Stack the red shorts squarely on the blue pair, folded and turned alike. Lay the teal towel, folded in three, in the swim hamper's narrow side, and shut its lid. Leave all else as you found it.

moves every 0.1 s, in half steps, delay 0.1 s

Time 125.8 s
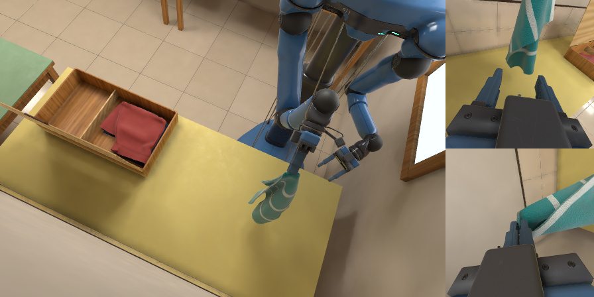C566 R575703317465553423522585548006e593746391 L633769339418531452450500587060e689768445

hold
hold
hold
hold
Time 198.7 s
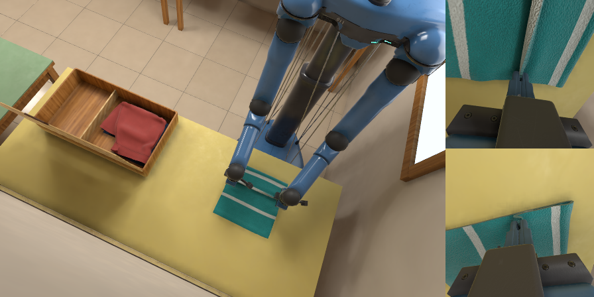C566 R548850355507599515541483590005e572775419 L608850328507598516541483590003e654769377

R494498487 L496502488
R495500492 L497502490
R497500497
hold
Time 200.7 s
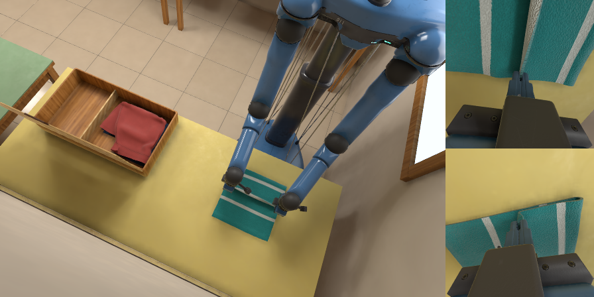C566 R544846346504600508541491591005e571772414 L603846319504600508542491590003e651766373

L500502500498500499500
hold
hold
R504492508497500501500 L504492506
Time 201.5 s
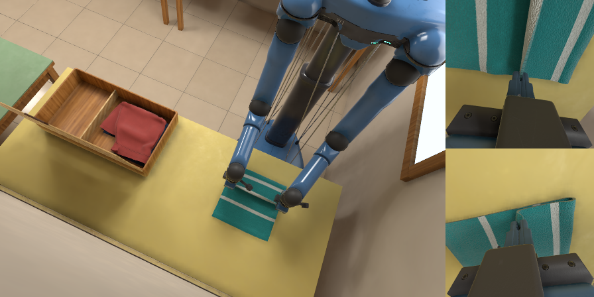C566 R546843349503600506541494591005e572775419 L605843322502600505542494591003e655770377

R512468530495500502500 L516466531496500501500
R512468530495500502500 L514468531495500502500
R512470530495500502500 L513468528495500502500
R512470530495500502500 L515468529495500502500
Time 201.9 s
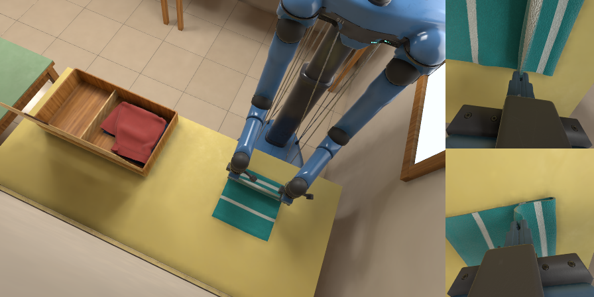C566 R549836356501600502541498591005e576779429 L608835329501600502542498591003e661776386

R514468531495500502500 L514468531493500502500
R514468533494500504500 L514468531493500502500
R514470533492500504500 L514466531493500502500
R512468530492500504500 L514466531493500502500
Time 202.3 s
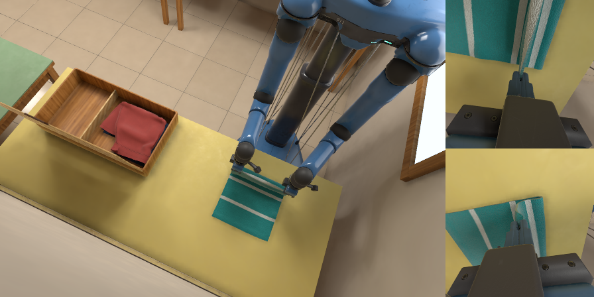C566 R552829363498600497541503591005e580781437 L611828335499600497542503591003e666779393

R512466530492500504500 L514466531492500504500
R514466531492500504500 L514464531492500504500
R514466533492500505500 L514464531492500504500
R514474533492500504500 L516472531492500504500
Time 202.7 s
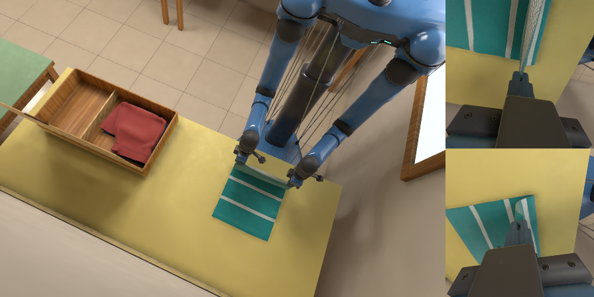C566 R555821369496600491541510591005e583783446 L614820342496600491542510590003e672782400

R516488533495500502500 L517482534493500502500
R515504535497500503500 L517496536496500501500
R514514537 L517510536
R512518530 L515516529
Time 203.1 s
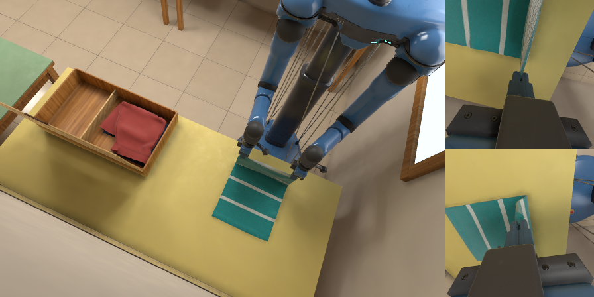C566 R558820377494599488541514590005e586784455 L618817350494599487542514590003e678783406

R508516520 L510516520
R502510511 L505510510
hold
hold
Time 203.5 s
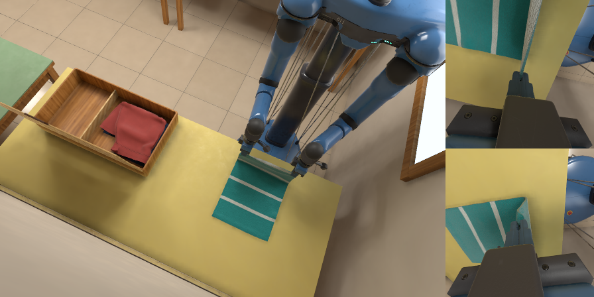C566 R560823380494599487541514590005e588783461 L619820353494599487542514590003e682784410

hold
hold
hold
hold
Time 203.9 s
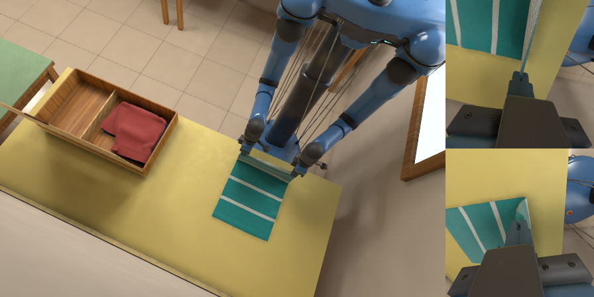C566 R560823380494599487541514590005e588783461 L619820353494599487542514590003e682784410

hold
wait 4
R497506497503500499500 L498506495501500498500
R495512492505500498500 L495514490503500497500
R493518485507500498500 L493520483507500498500
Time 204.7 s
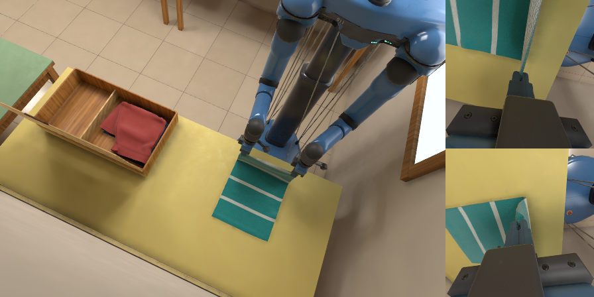C566 R560823380495599488541513590005e588784460 L619820353495599488542513590003e681783410

R490522481508500496500 L491526478508500496500
R490524480510500497500 L490528475508500496500
R490524480510500497500 L491526478508500496500
R490522481508500496500 L491526478508500496500
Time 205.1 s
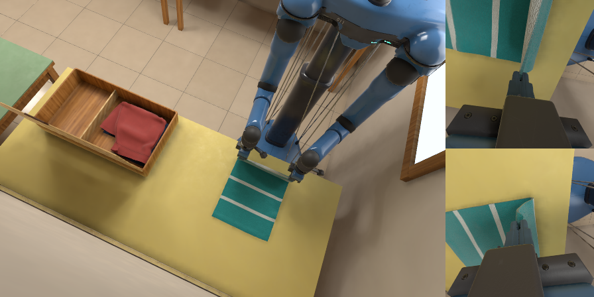C566 R558828376497600495541506591005e586784454 L617826349497600494542507590003e677783405

R492522482508500496500 L491526478508500496500
R492524480508500496500 L491524478508500495500
R490522480510500497500 L492524476508500495500
R489522479510500497500 L490526475508500496500
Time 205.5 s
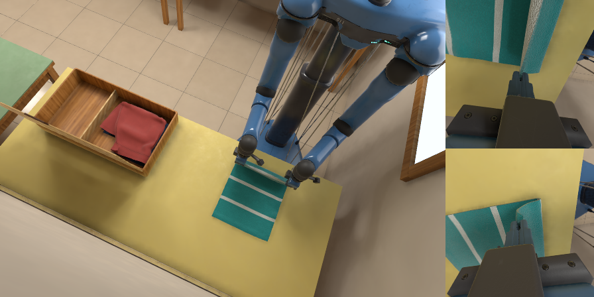C566 R556833372500600501542499591005e583783446 L615832344500600500542500591003e671781399

R489522479508500496500 L490526475508500496500
R490522480508500496500 L490524475508500496500
R490522480508500496500 L490524475508500496500
R489520479507500498500 L490524475508500496500
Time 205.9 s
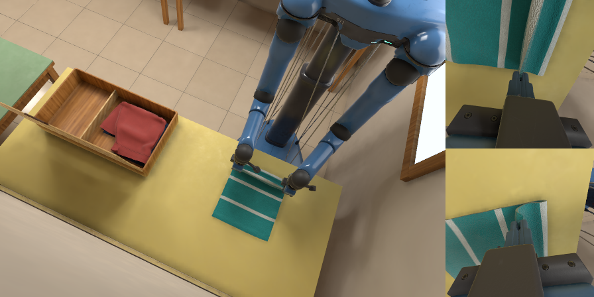C566 R554839367503600507541492591005e580782438 L612837339503600507542493590003e666779393

R489520477507500498500 L490522475508500496500
R489520477508500496500 L490522475508500496500
R489520477510500495500 L491522473508500495500
R489518477510500497500 L489522472508500495500
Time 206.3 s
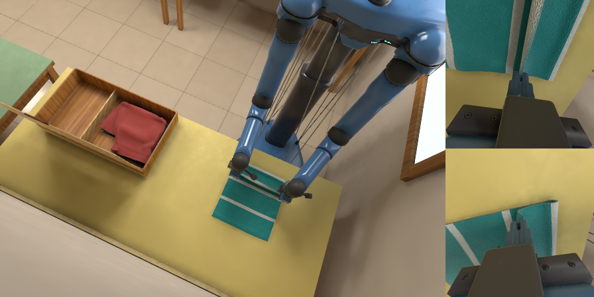C566 R552843362506599513541486590005e577779429 L610843333506599513542486590003e660775385

R489516479508500496500 L489520472508500496500
R492512482508500496500 L491514478507498498500
R494508487 L495508485505498498500
hold
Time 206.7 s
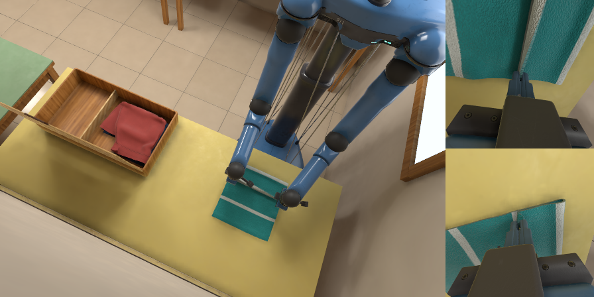C566 R550847357509598519541479589005e573775420 L607847328509598519541479589003e653768375

hold
L502500501
hold
R498500499502498501510 L500500500500500500510
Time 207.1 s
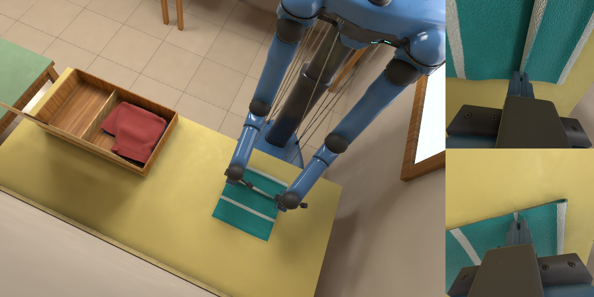C566 R549847357509598520541478589005e572774418 L607847327509598520541478589003e651767373

R498502499502498501504 L499500497500500500506
R497502497502500501511 L499502496501500498513
R497500497 L499500496
R498500495500500500506 L499500497500500500517
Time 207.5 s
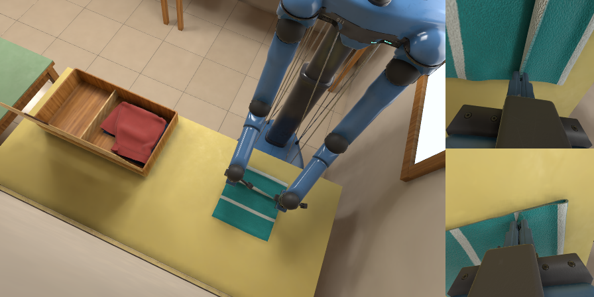C566 R549848356509597521540478589014e572774417 L607848326509597520541478589003e651766373

R499500496498500499500 L499500497
R498500495497500501506 L498500495497500501506
R494502487492500504500 L494502487492500504500
R490504475488500504504 L490504480487500506504
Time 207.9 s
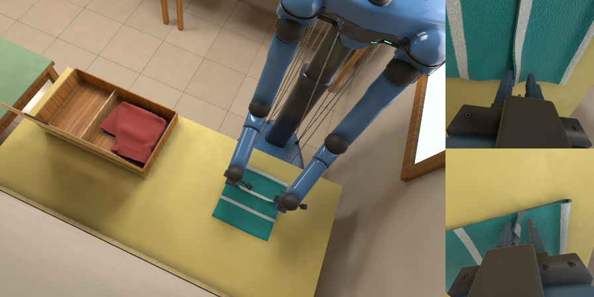C566 R548848355508598520541479589026e571773417 L607848325509598519541479589026e650765372

R486504467485500507500 L487502472485502507500
R485500465482500508506 L486500469483502507506
R484496462485500507500 L484496469485500507500
R484492462487500506507 L486492469487500508507
